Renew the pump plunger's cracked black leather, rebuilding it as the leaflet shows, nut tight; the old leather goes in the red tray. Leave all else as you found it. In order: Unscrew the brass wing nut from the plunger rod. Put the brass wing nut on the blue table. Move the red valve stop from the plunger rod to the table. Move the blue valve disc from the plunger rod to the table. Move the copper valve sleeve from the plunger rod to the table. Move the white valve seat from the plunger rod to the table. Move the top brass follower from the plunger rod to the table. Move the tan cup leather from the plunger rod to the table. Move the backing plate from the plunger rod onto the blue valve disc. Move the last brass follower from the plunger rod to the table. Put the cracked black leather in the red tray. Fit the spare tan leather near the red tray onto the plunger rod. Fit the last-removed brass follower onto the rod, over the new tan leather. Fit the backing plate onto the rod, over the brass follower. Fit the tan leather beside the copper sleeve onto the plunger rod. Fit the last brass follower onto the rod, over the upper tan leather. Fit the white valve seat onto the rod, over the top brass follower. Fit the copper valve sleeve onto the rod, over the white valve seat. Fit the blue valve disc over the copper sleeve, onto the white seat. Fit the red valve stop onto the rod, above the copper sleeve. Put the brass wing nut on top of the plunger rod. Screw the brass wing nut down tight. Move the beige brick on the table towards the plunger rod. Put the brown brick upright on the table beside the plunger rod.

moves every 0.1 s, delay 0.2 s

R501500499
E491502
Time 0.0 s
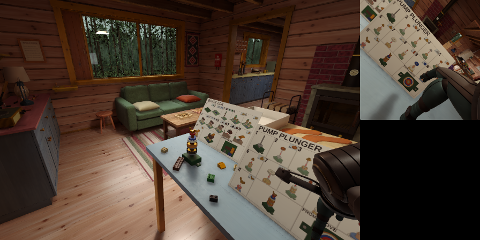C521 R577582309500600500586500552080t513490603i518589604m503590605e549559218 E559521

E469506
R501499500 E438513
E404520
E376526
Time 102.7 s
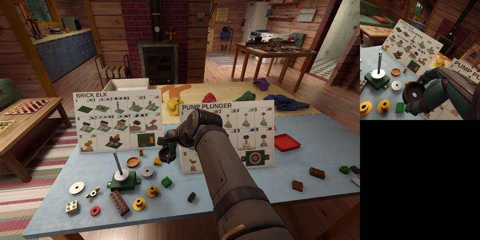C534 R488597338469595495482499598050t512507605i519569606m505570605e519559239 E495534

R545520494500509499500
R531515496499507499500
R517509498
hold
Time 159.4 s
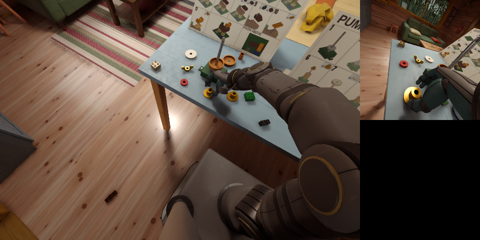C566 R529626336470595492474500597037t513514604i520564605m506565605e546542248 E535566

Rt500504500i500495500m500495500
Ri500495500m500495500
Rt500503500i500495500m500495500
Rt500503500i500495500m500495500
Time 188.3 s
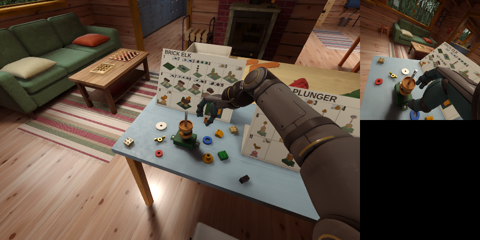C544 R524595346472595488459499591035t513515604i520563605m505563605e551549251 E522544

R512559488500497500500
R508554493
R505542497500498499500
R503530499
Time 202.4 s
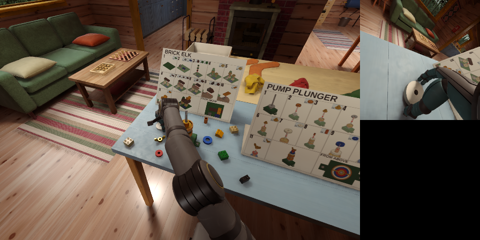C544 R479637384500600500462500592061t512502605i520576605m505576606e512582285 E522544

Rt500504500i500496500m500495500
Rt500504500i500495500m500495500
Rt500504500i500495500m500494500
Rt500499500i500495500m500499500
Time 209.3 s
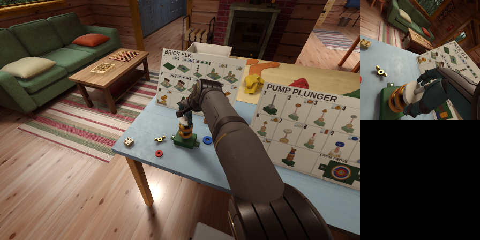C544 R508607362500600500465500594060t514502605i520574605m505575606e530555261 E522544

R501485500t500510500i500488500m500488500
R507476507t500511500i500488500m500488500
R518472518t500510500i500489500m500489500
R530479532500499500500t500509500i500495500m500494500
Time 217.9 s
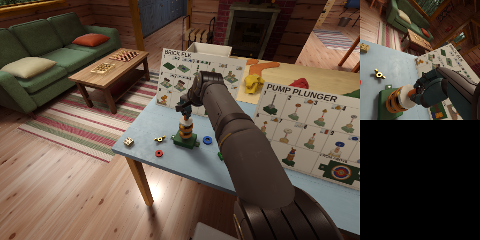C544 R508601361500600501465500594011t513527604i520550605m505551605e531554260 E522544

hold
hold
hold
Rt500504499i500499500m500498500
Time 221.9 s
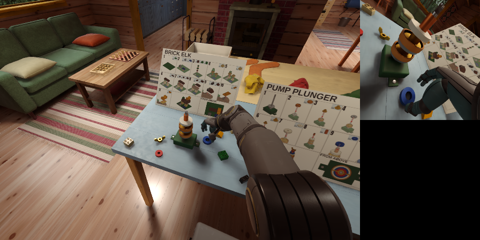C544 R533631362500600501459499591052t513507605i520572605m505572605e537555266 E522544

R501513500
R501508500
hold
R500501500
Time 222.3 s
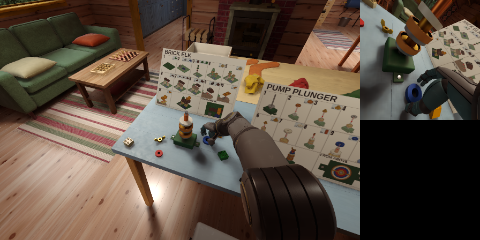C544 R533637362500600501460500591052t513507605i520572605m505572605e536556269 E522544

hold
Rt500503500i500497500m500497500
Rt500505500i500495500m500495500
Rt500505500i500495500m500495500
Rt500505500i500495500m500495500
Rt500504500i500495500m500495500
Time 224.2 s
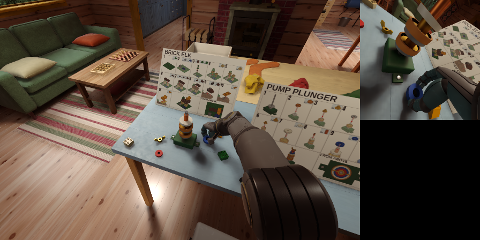C544 R533635362500600501459499591034t513515604i520562605m505562605e536556268 E522544

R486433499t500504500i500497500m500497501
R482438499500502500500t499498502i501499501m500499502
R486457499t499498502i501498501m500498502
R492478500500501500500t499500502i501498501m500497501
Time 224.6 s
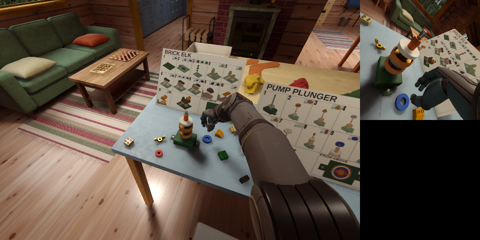C544 R529616362500600500461500592016t514526603i519555604m505555604e537553263 E522544

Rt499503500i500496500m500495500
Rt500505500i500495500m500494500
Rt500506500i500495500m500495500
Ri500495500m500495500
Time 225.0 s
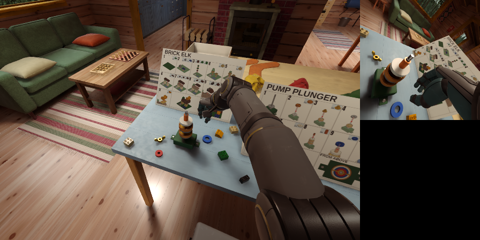C544 R526605362500600500462500593014t513525605i520553605m505552605e537552260 E522544

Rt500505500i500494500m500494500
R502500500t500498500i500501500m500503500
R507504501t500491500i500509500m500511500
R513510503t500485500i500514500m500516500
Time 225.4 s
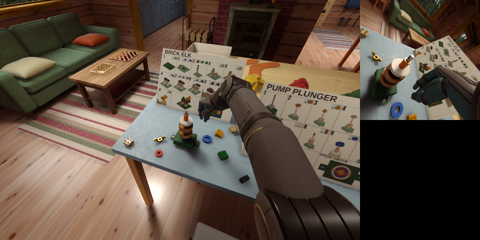C544 R526605362500600500462500592002t513531605i520547606m505545606e537553261 E522544

R517525504500499500500t500482500i500517500m500515500
R519541505t500482500i500518500m500517500
R515552503500498500500m500513500
R511553502
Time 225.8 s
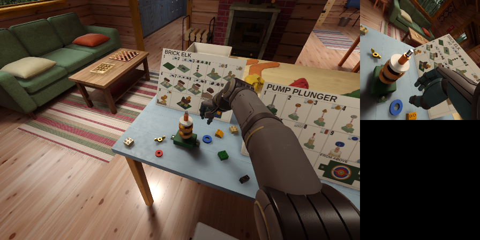C544 R529608362500600500462500592027t513519605i520559606m505559606e537553262 E522544

R506543501
R504531500
R502517500
hold
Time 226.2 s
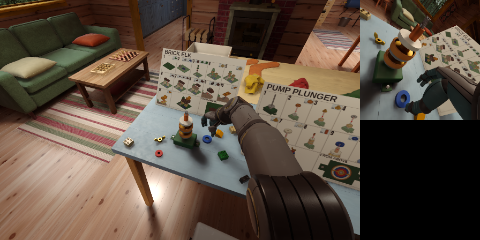C544 R532626363500600500460500592052t513507605i520571606m505571606e536555267 E522544

R501502500
hold
hold
hold
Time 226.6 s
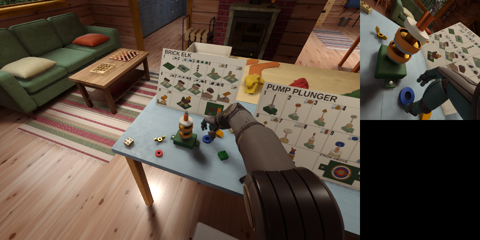C544 R533629363500600500460500592052t513506605i520572606m505572606e536555268 E522544

hold
hold
R500499500
hold
hold
R500500500
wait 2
R501510500
R501520499500499500500
R501524499e495505509
R501521500
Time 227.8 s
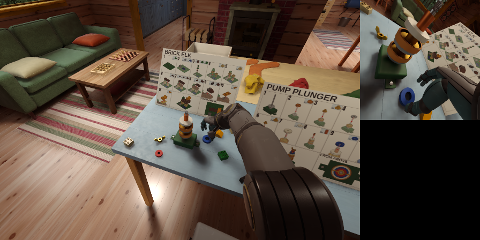C544 R532630363500600500460500592052t513506605i520572606m505572606e536555268 E522544

R501514500
R501508500
hold
R500501500
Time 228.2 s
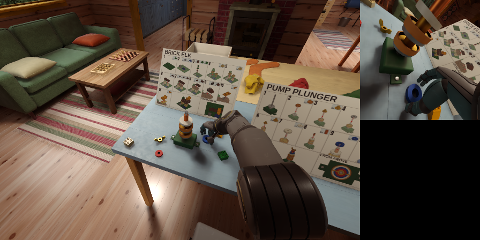C544 R532637363500600500459500591052t513506605i520572606m505572606e535557271 E522544

hold
Rt500502500i500498500m500497500
R501500500t500504500i500496500m500495500
Rt500504500i500496500
Rt500504500i500495500m500495500
Rt500504500i500495500m500495500
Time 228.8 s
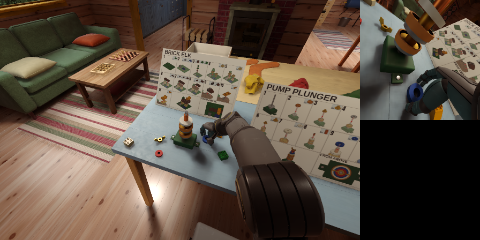C544 R532638363500600500459500591048t513509605i520569606m505569606e535557271 E522544

Rt500504500i500495500m500495500
Rt500504500i500494500m500494500
Rt500504500i500494500m500495500
Rt500499500i500494500m500499500
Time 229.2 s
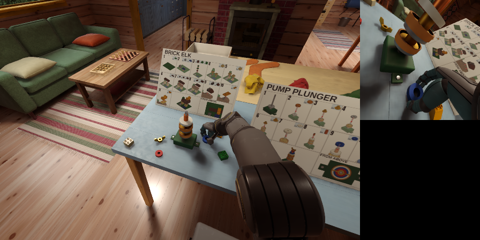C544 R532638363500600500459500591039t513512605i520564606m505564606e535557271 E522544

Rt500503499i500498499m500498499
Rt500508499i499498499m500497499
Rt501514498i499496499m500495498
R501498500
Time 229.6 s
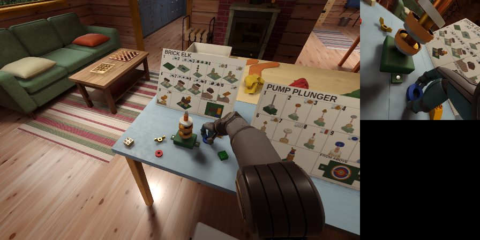C544 R532638363500600500459500591037t513512605i521560606m505562605e535557271 E522544

R501490500i499494499m500494498
R500478500
R497460500500501500500m500494499
R494445499t500508499i500495499m500496499
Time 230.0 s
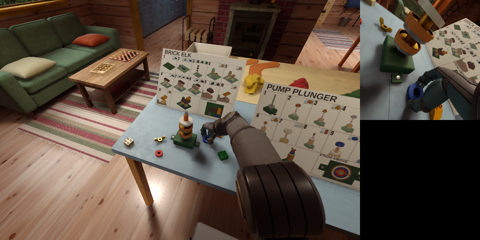C544 R533638363500600500459500591035t513514604i520561605m505562605e535557271 E522544

R490435499500502501500
R486432498500502500500
R480433498500502500500i499496499e500495485
R475435497500502500500e496498489
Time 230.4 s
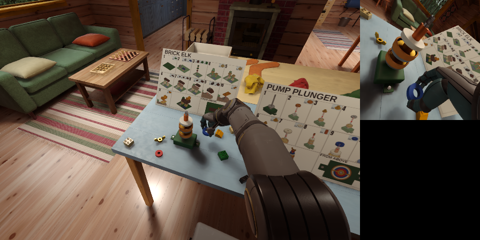C544 R531622363500600500460500592035t513513605i520561605m505562605e536554265 E522544

R472436497
R470437497500502500500
R467439497t501510498i499495499m500495499
R465446497500502500500t501512498i499494499
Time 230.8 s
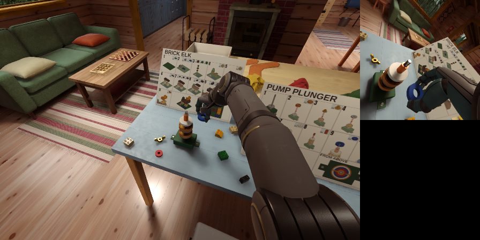C544 R522597362500600500462500593035t513513605i520561605m505562605e536553261 E522544

R468475497m500494499
R475507498
R485525499500501501500
R493526499
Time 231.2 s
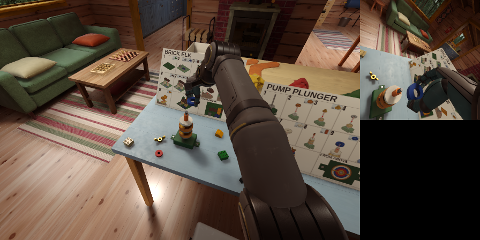C544 R512583361500600501464500593035t513514604i520561605m505562605e533554262 E522544

R498517499t501508499i500496499m500496499
hold
hold
hold
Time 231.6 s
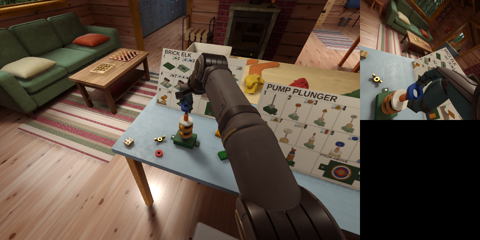C544 R508590361500600500465499594035t513514604i520561605m505561605e532554261 E522544

hold
hold
R502499500
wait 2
R503509502
R503517503
R503517502
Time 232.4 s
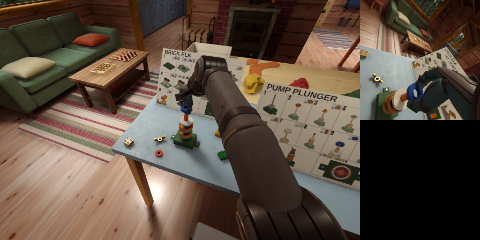C544 R508591361500600501465499594035t513513604i521561605m505562605e532554260 E522544

R502511501
R501506500
R501504500
R501505500
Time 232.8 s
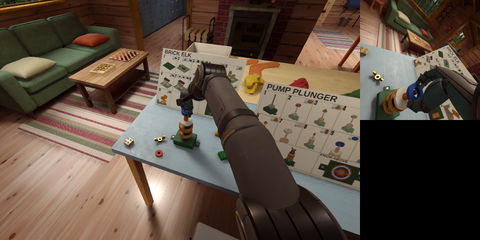C544 R508596362500600500465499594035t513513604i521561605m505562605e532554260 E522544

R501506500
R501507500
R501506500e495501500
Re495501500
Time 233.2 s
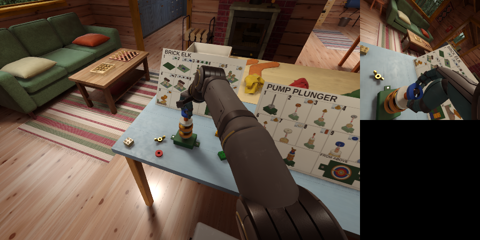C544 R508597362500600501465499594035t513513604i521561605m505562605e532554260 E522544

Rt500510499i499495500m500495499
Rt500511498m500494498
Rt500512498i499494499
Ri499494499
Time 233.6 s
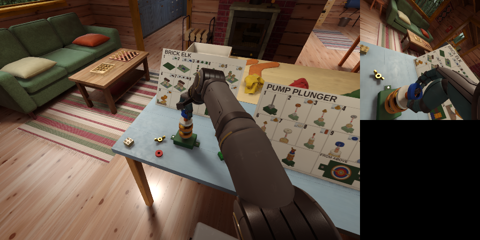C544 R508599362499600501465499594035t513513604i521561605m505561605e531554260 E522544

hold
R501499500
R501493500
R501490500
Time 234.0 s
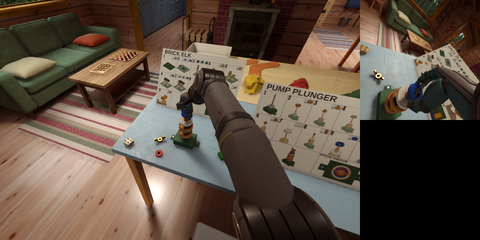C544 R508599362499600501465499594034t513514604i520560605m505561605e531554260 E522544

R501491500t500510499i499495499m500495499
Rt500508499i499496499m500496499
hold
hold
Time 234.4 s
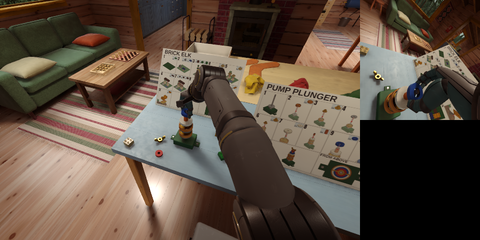C544 R508596362500600501465499594034t513514604i520561605m505561605e531554260 E522544

R500500500500500496500
R499500499501500492500
R498500499501500489500
R498499499502500489500
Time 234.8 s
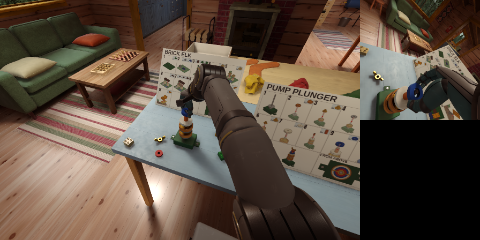C544 R508596362500600501465500594035t513513604i520561605m505561605e531554260 E522544

R500499500501500492500
hold
hold
hold
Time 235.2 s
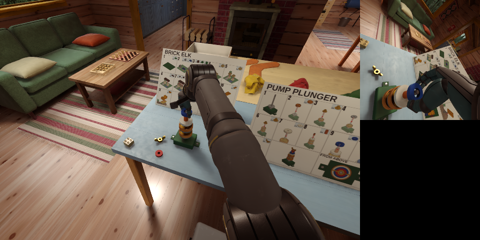C544 R508596361513599502465503594035t513513604i520561605m505561605e528555260 E522544

R500500500
R500501500
R500502500
R501503500
R501504500
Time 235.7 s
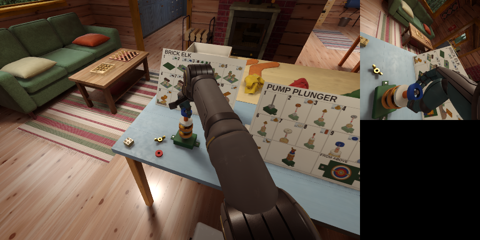C544 R507596361514599502465503594035t513513604i520561605m505561605e527555260 E522544

R501506500
R501507500
R501506500
R501504500
